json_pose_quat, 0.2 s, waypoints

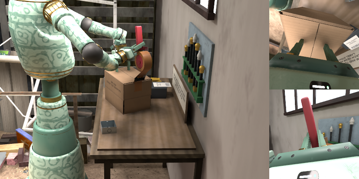R 466 -263 1223, 91 17 37, 9 -97 22, 22. L 433 -72 1019, 2 -22 -98, 100 7 0, 69. Base. Camera -275 -1901 1693, 37 85 -38, 92 -39 2
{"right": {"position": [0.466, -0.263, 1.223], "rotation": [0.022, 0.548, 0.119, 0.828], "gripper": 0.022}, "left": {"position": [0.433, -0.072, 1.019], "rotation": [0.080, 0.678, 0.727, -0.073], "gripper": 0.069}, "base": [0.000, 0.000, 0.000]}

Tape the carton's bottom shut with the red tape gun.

{"right": {"position": [0.461, -0.212, 1.213], "rotation": [0.044, 0.541, 0.152, 0.826], "gripper": 0.000}, "left": {"position": [0.433, -0.072, 1.009], "gripper": 0.070}}
